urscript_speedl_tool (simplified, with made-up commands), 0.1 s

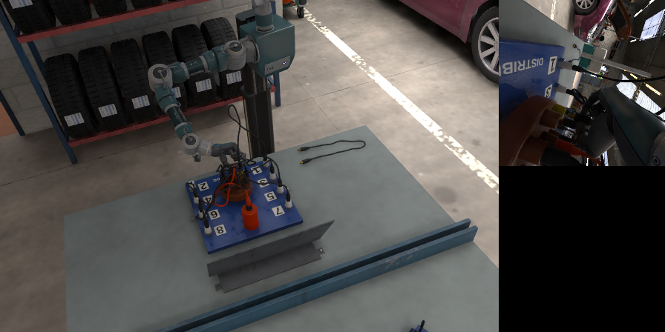R -137 1173 1261, 62 40 -68, 75 -5 66, 3, tips 18 34 106, 19 58 108, 7 45 63, -10 42 56, -22 42 51. Base. Camera 1283, -6 68 73, 100 9 0

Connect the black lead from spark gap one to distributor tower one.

speedl(in_tool([0.021, 0.003, 0.014, 0.00, 0.00, 0.00]), a=5)
rq_move(255)
set_thumb([0.000, 0.000, 0.000])
set_index([0.000, 0.000, 0.000])
set_middle([0.000, 0.000, 0.000])
set_ring([0.000, 0.000, 0.000])
set_little([0.000, 0.000, 0.000])
set_base([0.000, 0.000, 0.00])
